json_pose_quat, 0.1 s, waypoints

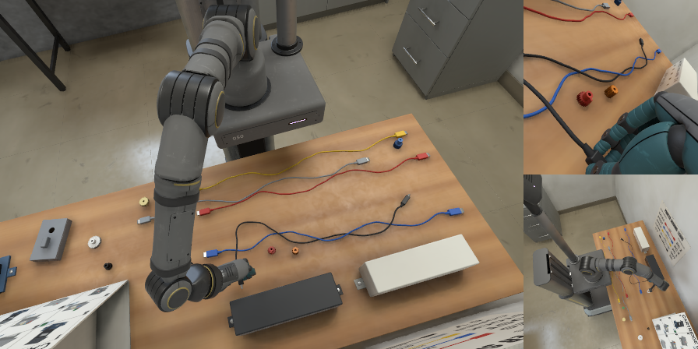R 476 -125 62, 0 1 -100, -11 99 1, 6, tips 13 27 105, 17 47 105, 3 45 105. Base. Camera 625 -51 769, -49 6 -87, 26 96 -8
{"arm": {"position": [0.476, -0.125, 0.062], "rotation": [0.001, 0.054, -0.999, -0.005], "gripper": 0.006, "thumb": [0.013, 0.027, 0.105], "index": [0.017, 0.047, 0.105], "middle": [0.003, 0.045, 0.105]}, "base": [0.000, 0.000, 0.000]}

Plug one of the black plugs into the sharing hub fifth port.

{"arm": {"position": [0.482, -0.125, 0.049], "rotation": [-0.001, 0.053, -0.999, -0.003], "gripper": 0.000, "thumb": [0.013, 0.047, 0.098], "index": [0.017, 0.036, 0.100], "middle": [0.004, 0.038, 0.102]}, "base": [0.001, 0.000, 0.001]}
